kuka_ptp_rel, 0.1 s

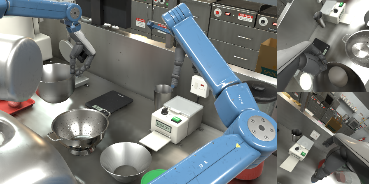R joints 93 15 -65 84 55 -99 58, 833 35 376, 0 0 -100, 100 0 0, 136, tips 21 -16 175, 33 148 177, 9 149 178, -14 57 94, -30 55 84. L joints -40 131 23 77 129 -66 -21, 727 578 256, -41 19 -89, -81 36 45, 0, tips 21 -56 176, 32 -76 178, 7 -76 177, -14 -61 79, -31 -59 72. Torso joints 404. Camera -124 -545 906, 67 57 -48, 66 -75 2

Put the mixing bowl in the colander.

L: PTP_REL {A1 0.90, A2 1.01, A3 -0.18, A4 2.61, A5 -0.36, A6 0.68, A7 3.67}
